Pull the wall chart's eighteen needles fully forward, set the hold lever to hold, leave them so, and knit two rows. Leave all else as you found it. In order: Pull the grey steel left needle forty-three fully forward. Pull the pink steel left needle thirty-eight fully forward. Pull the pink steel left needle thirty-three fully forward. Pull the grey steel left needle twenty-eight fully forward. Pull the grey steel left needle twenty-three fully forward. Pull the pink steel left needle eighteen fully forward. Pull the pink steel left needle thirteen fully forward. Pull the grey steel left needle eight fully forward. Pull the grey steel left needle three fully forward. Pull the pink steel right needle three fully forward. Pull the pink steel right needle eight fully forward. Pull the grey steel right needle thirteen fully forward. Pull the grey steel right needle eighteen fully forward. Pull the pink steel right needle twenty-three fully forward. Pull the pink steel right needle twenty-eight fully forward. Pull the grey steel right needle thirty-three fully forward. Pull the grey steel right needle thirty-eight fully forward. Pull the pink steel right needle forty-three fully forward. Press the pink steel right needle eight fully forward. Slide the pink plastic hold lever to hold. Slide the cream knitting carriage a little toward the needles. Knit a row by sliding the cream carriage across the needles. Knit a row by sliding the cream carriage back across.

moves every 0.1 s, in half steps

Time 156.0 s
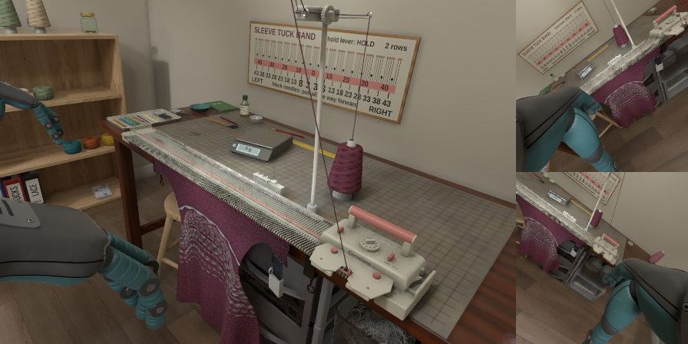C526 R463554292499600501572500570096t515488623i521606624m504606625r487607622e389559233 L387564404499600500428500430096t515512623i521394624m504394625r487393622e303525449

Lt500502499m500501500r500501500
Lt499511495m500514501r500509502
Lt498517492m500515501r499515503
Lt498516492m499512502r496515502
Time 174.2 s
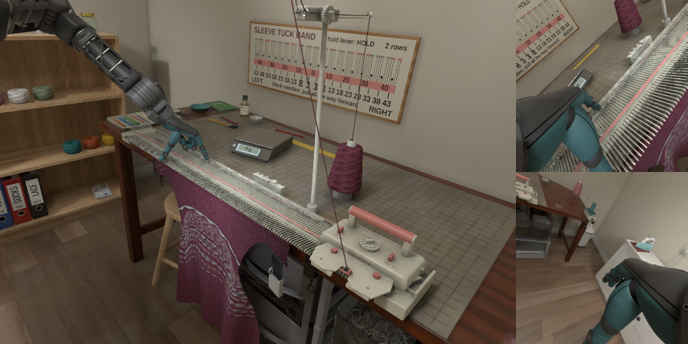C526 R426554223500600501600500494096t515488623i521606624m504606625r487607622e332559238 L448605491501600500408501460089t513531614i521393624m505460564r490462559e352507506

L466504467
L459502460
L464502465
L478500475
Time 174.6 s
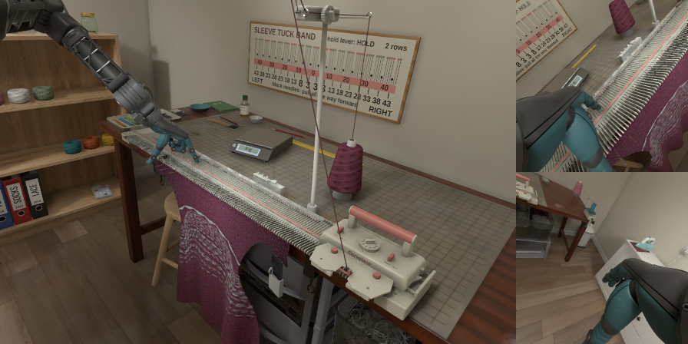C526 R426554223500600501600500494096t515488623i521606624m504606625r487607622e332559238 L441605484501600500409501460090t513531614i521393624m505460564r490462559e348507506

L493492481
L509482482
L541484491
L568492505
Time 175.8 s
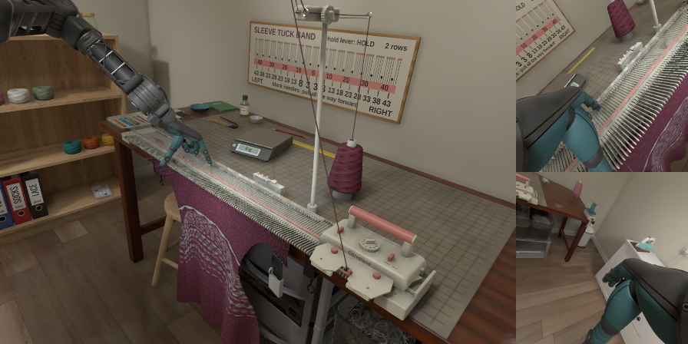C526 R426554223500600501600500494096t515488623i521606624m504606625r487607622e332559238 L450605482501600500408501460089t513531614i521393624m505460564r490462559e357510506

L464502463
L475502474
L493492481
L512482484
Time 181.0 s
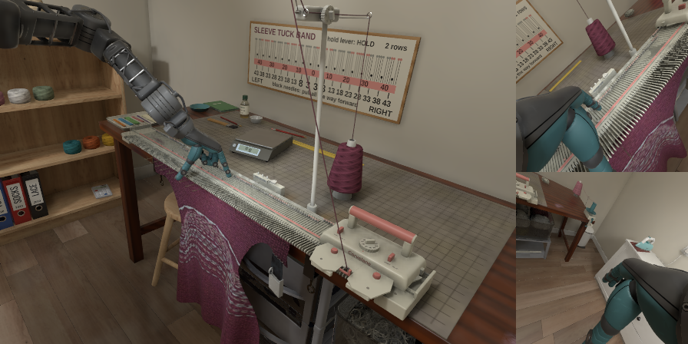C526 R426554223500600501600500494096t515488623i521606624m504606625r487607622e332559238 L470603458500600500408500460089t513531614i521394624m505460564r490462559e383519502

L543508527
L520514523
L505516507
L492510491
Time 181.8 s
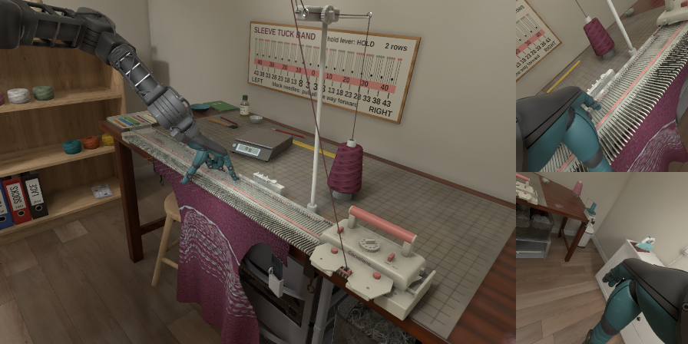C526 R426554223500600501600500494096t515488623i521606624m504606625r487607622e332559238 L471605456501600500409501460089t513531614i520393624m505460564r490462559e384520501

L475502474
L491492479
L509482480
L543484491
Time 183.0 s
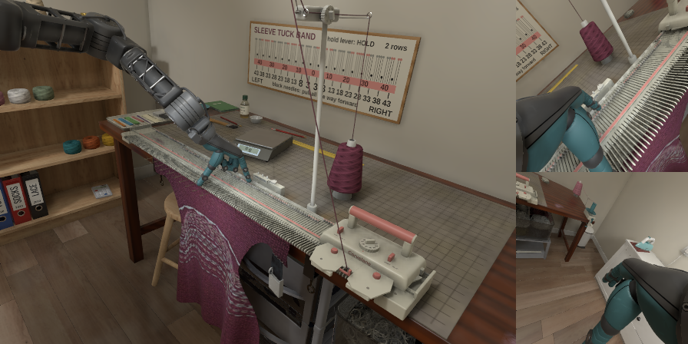C526 R426554223500600501600500494096t515488623i521606624m504606625r487607622e332559238 L482605456501600500408501460089t513531614i521393624m505460564r490462559e392522498

hold
L488504490
L479502481
L467502469
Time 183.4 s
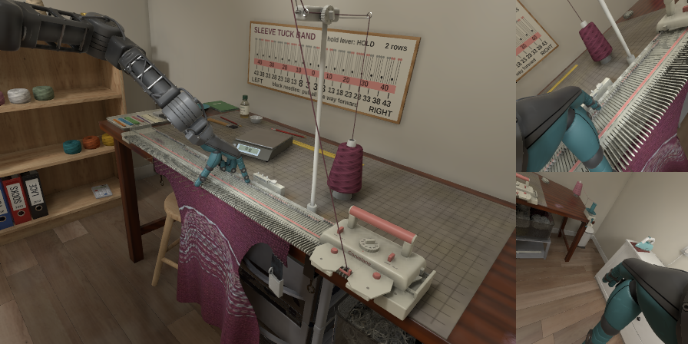C526 R426554223500600501600500494096t515488623i521606624m504606625r487607622e332559238 L480605454501600500408501460089t513531614i521393624m505460564r490462559e391522498

L459502460e500496500
L464502465
L475502474
L493492479
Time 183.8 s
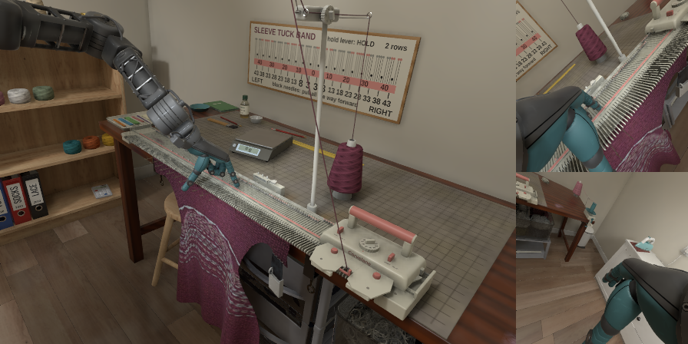C526 R426554223500600501600500494096t515488623i521606624m504606625r487607622e332559238 L474605448501600500408501460089t513531614i521393624m505460564r490462559e391522498

L511482482
L543482493
L568492505
L564502520
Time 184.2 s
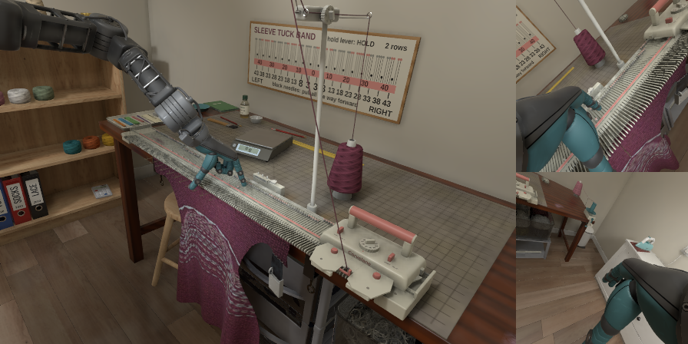C526 R426554223500600501600500494096t515488623i521606624m504606625r487607622e332559238 L481602446500600500408500460089t513531614i521394624m505460564r490462559e396523495

L543508529
L520514521
L505516507
L495510493
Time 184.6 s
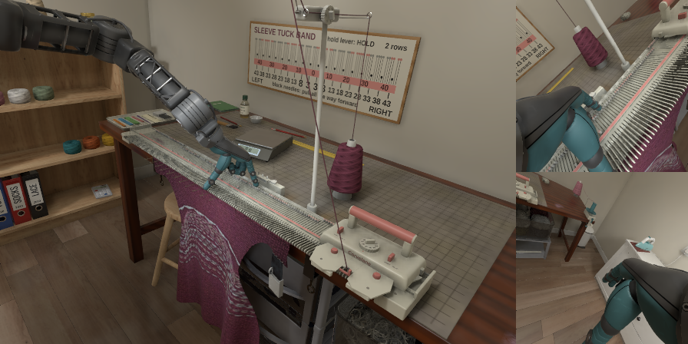C526 R426554223500600501600500494096t515488623i521606624m504606625r487607622e332559238 L487605450500600500408500460089t513531614i521394624m505460564r490462559e398524494

L483504483
L467504469
L459504460
L464504465e502498500
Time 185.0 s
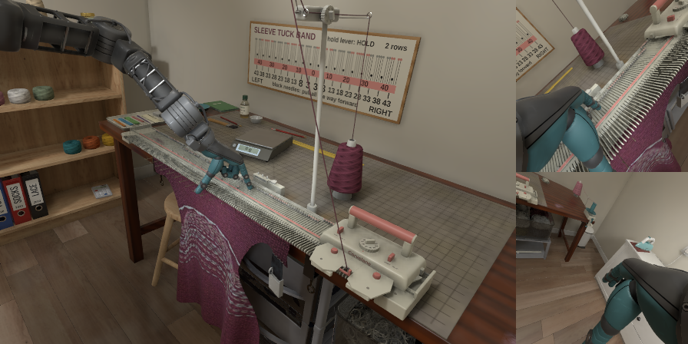C526 R426554223500600501600500494096t515488623i521606624m504606625r487607622e332559238 L482605444501600500408501460090t513531614i520393624m505460564r490462559e397524494

L476500476
L493492481
L511482482
L543484491
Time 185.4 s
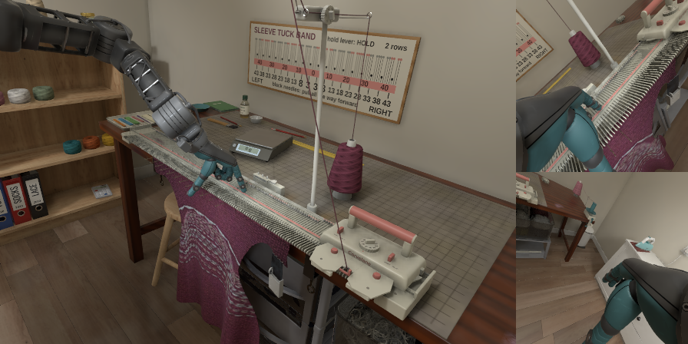C526 R425554223500600501600500494096t515488623i521606624m504606625r487607622e332559238 L480603440500600500408500460089t513531614i521394624m505460564r490462559e399524494

L567492503
L564502520
L545508529
L520514523
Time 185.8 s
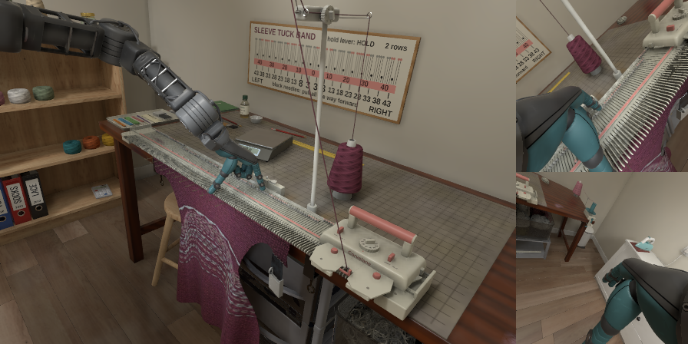C526 R426554223500600501600500494096t515488623i521606624m504606625r487607622e332559238 L492603443500600500408500460089t513531614i521394624m505460564r490462559e404525490

L505516507
L493512493
L483506483
L467504469
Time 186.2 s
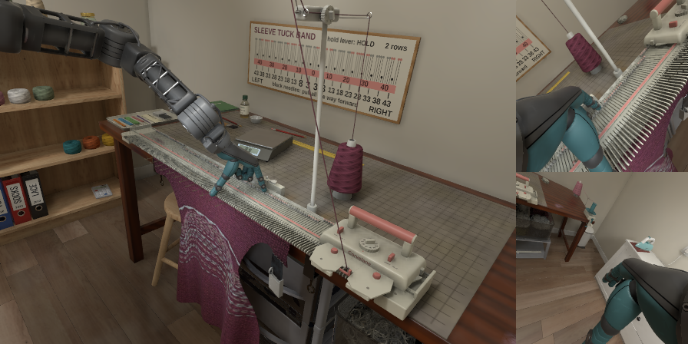C526 R426554223500600501600500494096t515488623i521606624m504606625r487607622e332559238 L492605443501600500408501460090t513531614i520393624m505460564r490462559e404526490

L459502460e498496502
L464502465
L475500474
L491492479
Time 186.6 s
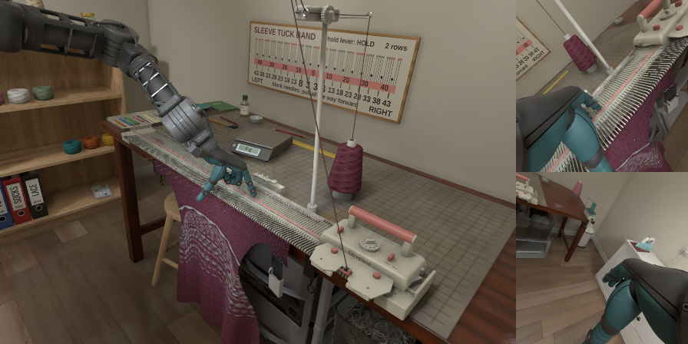C526 R426554223500600501600500494096t515488623i521606624m504606625r487607622e332559238 L485605436501600500409501460090t513531614i521393624m505460564r490462559e404525490

L511484482
L543484491
L568492505
L564500520
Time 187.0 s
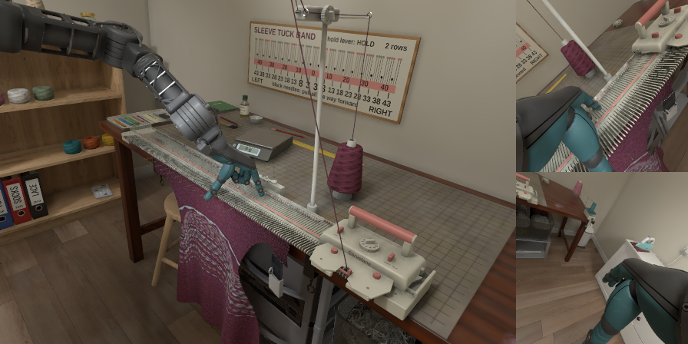C526 R426554223500600501600500494096t515488623i521606624m504606625r487607622e332559238 L493603434500600500408500460089t513531614i521394624m505460564r490462559e409526486

L545508529
L520514523
L506516509
hold
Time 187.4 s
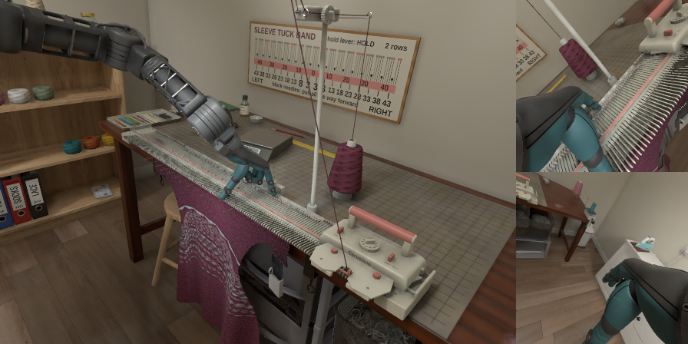C526 R426554223500600501600500494096t515488623i521606624m504606625r487607622e332559238 L499605438500600500408500460089t513531614i521394624m505460564r490462559e410527485

L500506498
hold
hold
L489504492e502494500
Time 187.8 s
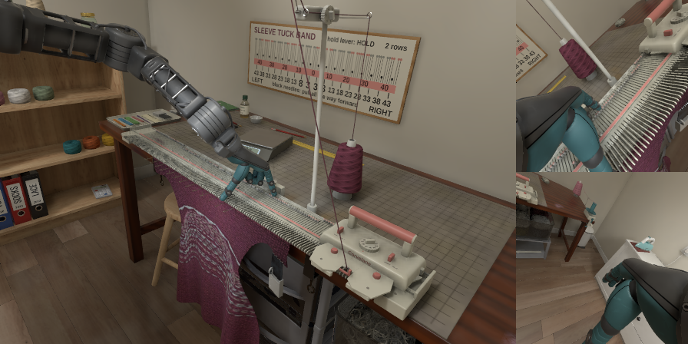C526 R426554223500600501600500494096t515488623i521606624m504606625r487607622e332559238 L499605438501600500408501460089t513531614i521394624m505460564r490462559e410527485

L479502483
L469502469
L461502460
L464502465
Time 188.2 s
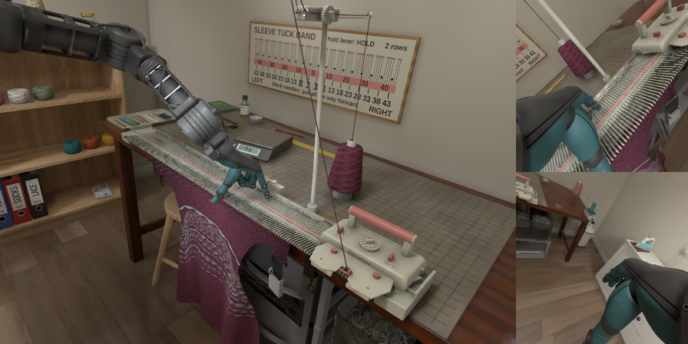C526 R426554223500600501600500494096t515488623i521606624m504606625r487607622e332559238 L493605433501600500408501460089t513531614i520393624m505460564r490462559e410527485

L475500474
L493492481
L511482482
L543482493
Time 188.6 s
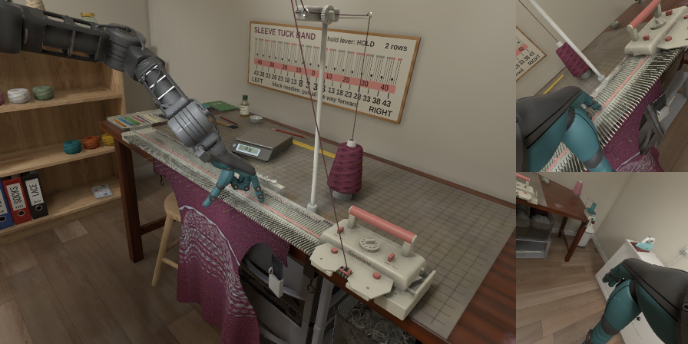C526 R426554223500600501600500494096t515488623i521606624m504606625r487607622e332559238 L491603428500600500408500460089t513531614i521394624m505460564r490462559e411527484

L568492505
L564504520e523498478
L545508527
L522512523
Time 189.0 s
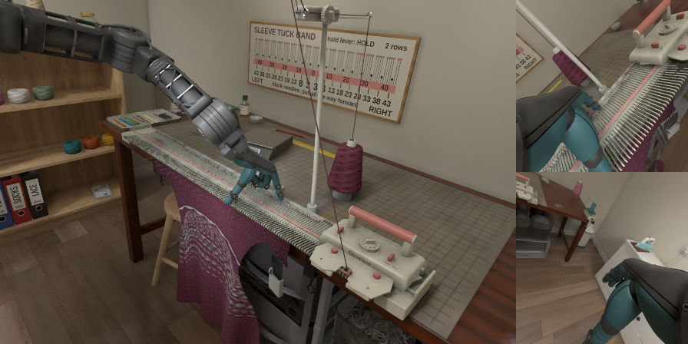C526 R426554223500600501600500494096t515488623i521606624m504606625r487607622e332559238 L504603431500600500408500460089t513531614i521394624m505460564r490462559e415527479

L503516508
L491512493
L483504483
L469504471
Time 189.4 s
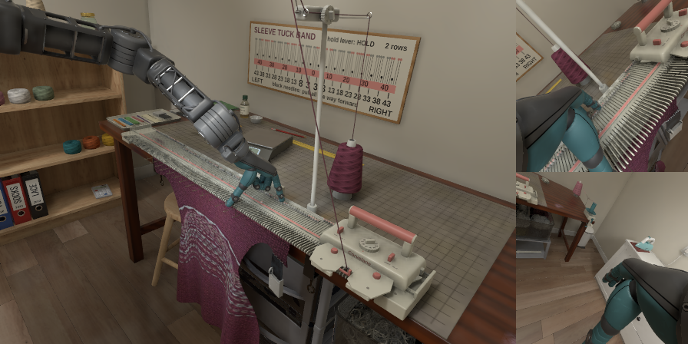C526 R426554223500600501600500494096t515488623i521606624m504606625r487607622e332559238 L503605431500600500408500460089t513531614i521393624m505460564r490462559e415528479

L459504460
L464502465
L475500474
L493492481
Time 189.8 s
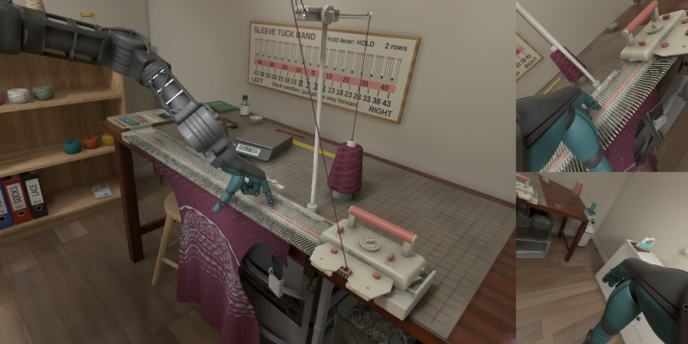C526 R426554223500600501600500494096t515488623i521606624m504606625r487607622e332559238 L496605424501600500409501460089t513531614i521393624m505460564r490462559e415529479

L511482482
L543482493e523490478
L568492505e531492467
L564502520
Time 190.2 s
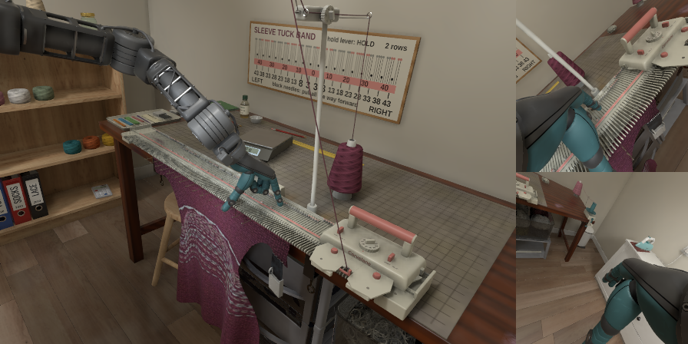C526 R426554223500600501600500494096t515488623i521606624m504606625r487607622e332559238 L504602422500600500408500460089t513531614i521394624m505460564r490462559e419527475

L543510527
L520514523
L505516507
L494510491
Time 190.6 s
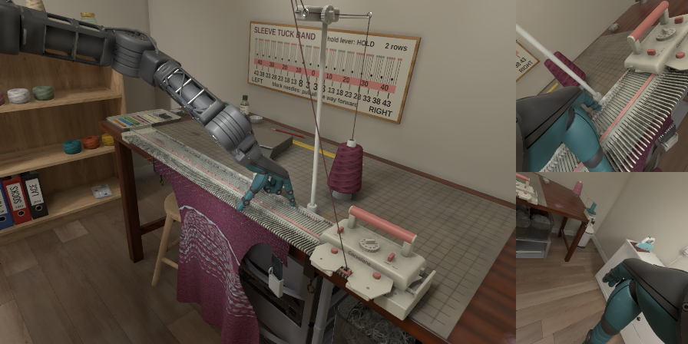C526 R426554223500600501600500494096t515488623i521606624m504606625r487607622e332559238 L510605427500600500408500460089t513531614i521394624m505460564r490462559e420528473

L483504483
L469504469
L459504462
L464502465
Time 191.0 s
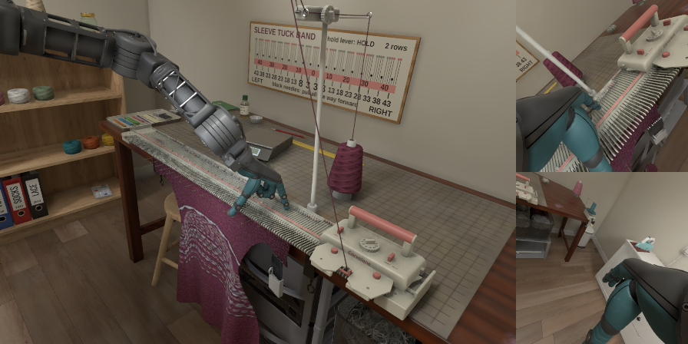C526 R426554223500600501600500494096t515488623i521606624m504606625r487607622e332559238 L504605421501600500408501460090t513531614i520393624m505460564r490462559e420529473

L475500474
L493492479
L511482482
L543482493e520488476
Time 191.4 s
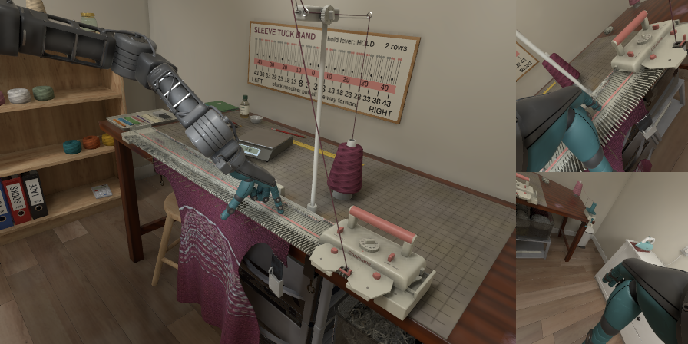C526 R426554223500600501600500494096t515488623i521606624m504606625r487607622e332559238 L502603416500600500408500460089t513531614i521394624m505460564r490462559e421529472

L568492505
L564502520
L543510529
L522514523
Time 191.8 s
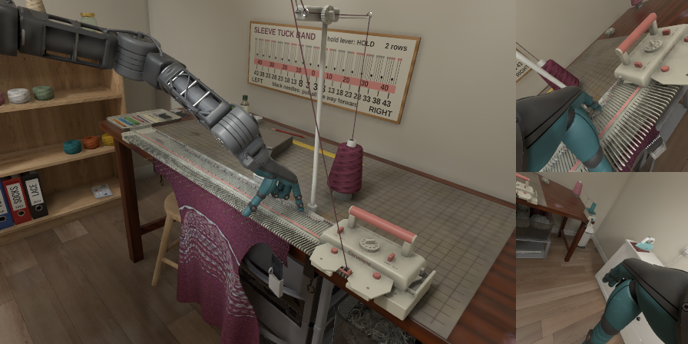C526 R426554223500600501600500494096t515488623i521606624m504606625r487607622e332559238 L515603420500600500408500460089t513531614i521394624m505460564r490462559e425529467

L507514507
L500510498
hold
L498504500
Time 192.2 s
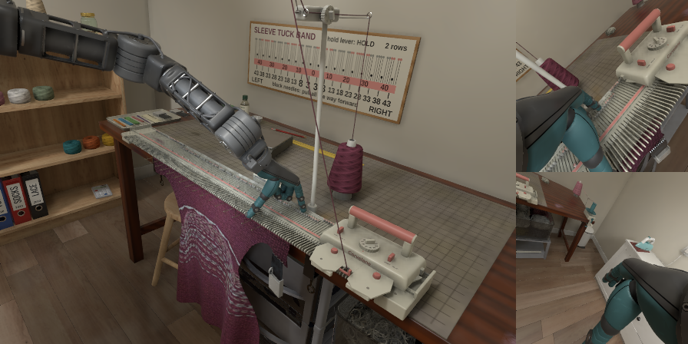C526 R426554223500600501600500494096t515488623i521606624m504606625r487607622e332559238 L516605420501600500408501460089t513531614i521394624m505460564r490462559e425530466

hold
L498504498
L491504493
L483504484
L469504471
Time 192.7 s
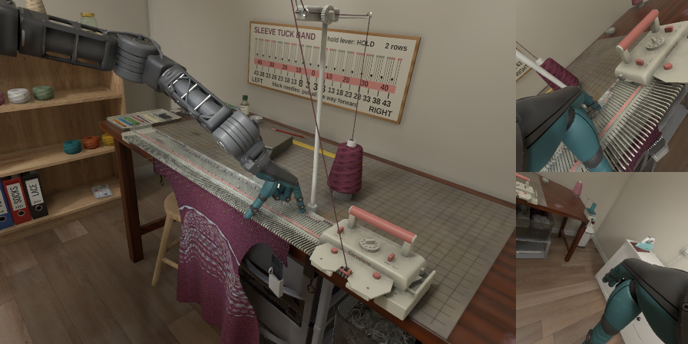C526 R426554223500600501600500494096t515488623i521606624m504606625r487607622e332559238 L514605419501600500408501460089t513531614i521393624m505460564r490462559e424530466

L459504460
L464504465
L475502474
L493492479e507490493
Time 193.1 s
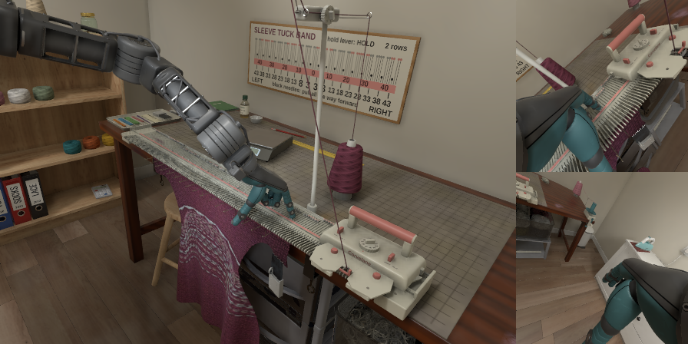C526 R426554223500600501600500494096t515488623i521606624m504606625r487607622e332559238 L508605413501600500409501460090t513531614i520393624m505460564r490462559e424531467

L509482482
L541484493
L566494505
L564502518
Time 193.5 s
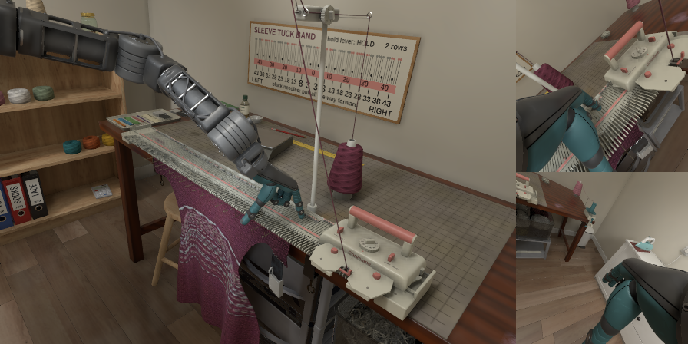C526 R426554223500600501600500494096t515488623i521606624m504606625r487607622e332559238 L515603411500600500408500460089t513531614i521394624m505460564r490462559e428530461

L545508527
L520514523
L505516507
L492512491
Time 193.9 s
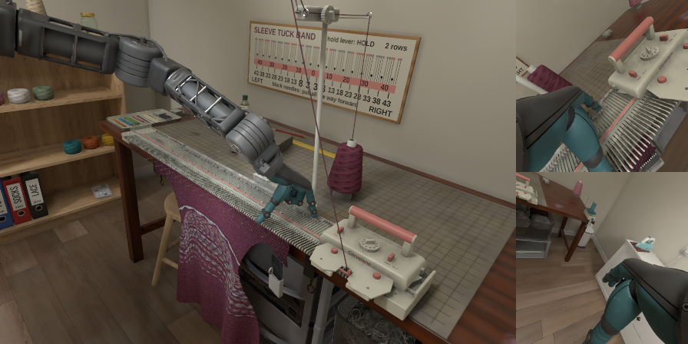C526 R426554223500600501600500494096t515488623i521606624m504606625r487607622e332559238 L521605415500600500408500460089t513531614i521394624m505460564r490462559e428531458

L483506483
L467504471
L459504462e499496504
L464504465
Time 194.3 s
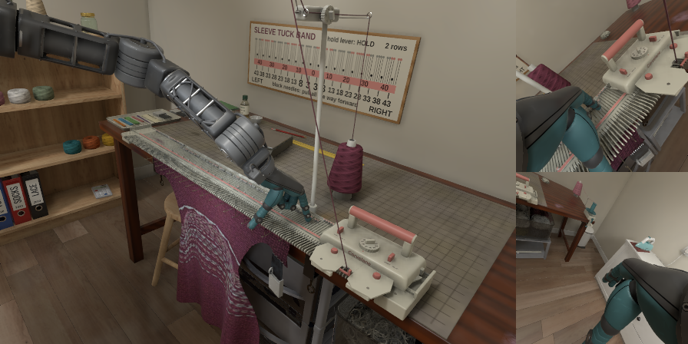C526 R426554223500600501600500494096t515488623i521606624m504606625r487607622e332559238 L516605409501600500409501460090t513531614i520392623m505460564r490462559e428531459

L474500476
L484488486
L493474493
L500476498
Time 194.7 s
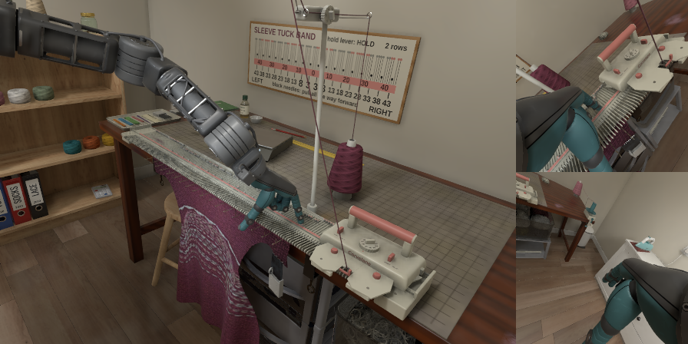C526 R426554223500600501600500494096t515488623i521606624m504606625r487607622e332559238 L512602406500600500408500460089t513531614i521394624m505460564r490462559e428530460

hold
hold
hold
L482496515
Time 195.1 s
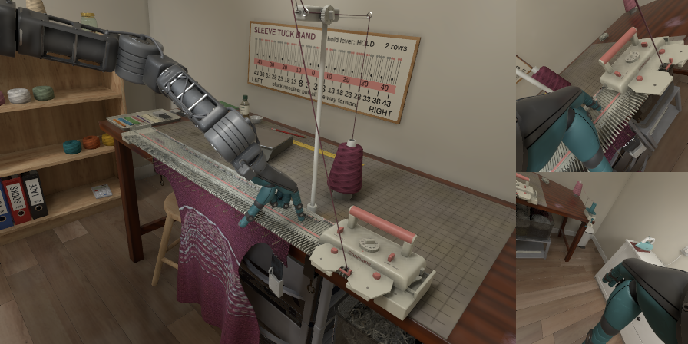C526 R426554223500600501600500494096t515488623i521606624m504606625r487607622e332559238 L512601406500600500408500460089t513531614i521394624m505460564r490462559e428530460

L465494534
L448492553
L439490561
L435490563e449480573
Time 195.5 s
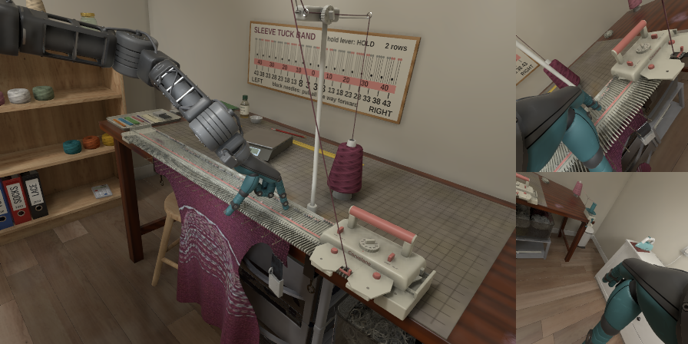C526 R426554223500600501600500494096t515488623i521606624m504606625r487607622e332559238 L503599416501600500408501460089t513531614i521394624m505460564r490462559e421528473

L434494566e445480570
L434496566e440482567
L434502566
L433504564
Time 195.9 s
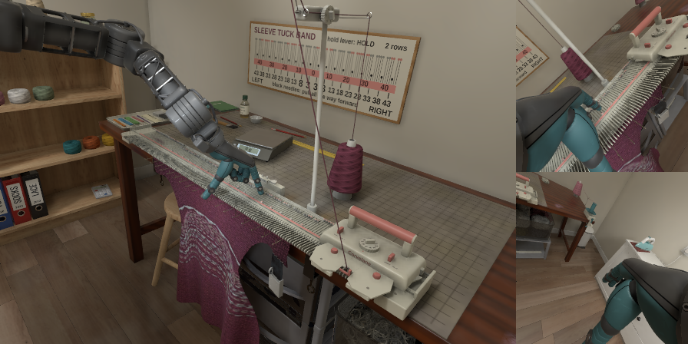C526 R426554223500600501600500494096t515488623i521606624m504606625r487607622e332559238 L488598430500600500408500460089t513531614i521394624m505460564r490462559e408524487

L435508563
L439510559
L446510553
L453508546
